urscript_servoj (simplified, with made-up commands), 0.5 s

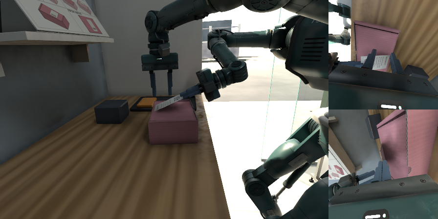R joints 94 15 -113 117 -164 88 22, 505 3 126, 92 9 -37, -37 -4 -93, 0. L joints 111 11 -118 60 -60 82 -44, 572 85 161, -1 0 -100, 100 7 -1, 40. Torso joints 349. Base. Camera 481 685 303, 14 -94 -32, -99 -13 -5
right: servoj([1.6353, 0.2669, -1.9745, 2.0426, -2.8684, 1.5324, 0.3881])
right: rq_move(255)
left: servoj([1.9356, 0.1949, -2.0553, 1.0558, -1.0458, 1.4252, -0.7692])
left: rq_move(163)
set_torso([0.349])
set_base([0.000, 0.000, 0.0000])

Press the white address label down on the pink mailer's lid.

right: servoj([1.7568, 0.1235, -2.2220, 2.0304, -2.8588, 1.5267, 0.6711])
right: rq_move(254)
left: servoj([1.8389, -0.0060, -2.0531, 0.8910, -1.0425, 1.3949, -0.7034])
set_base([0.000, 0.000, 0.0001])
